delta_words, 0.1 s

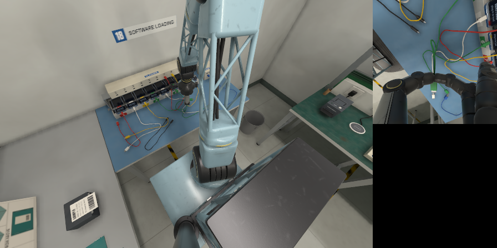R 1 673 618, 0 100 9, -5 -9 99, 0, tips 0 -12 158, 30 110 169, 0 7 161, -30 100 174. Base. Camera 1631, 0 85 53, 100 0 0

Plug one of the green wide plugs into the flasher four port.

R left 55 up 10 near 19 tipaway 0t500512492i500501500m500480486r500501500 B500500500
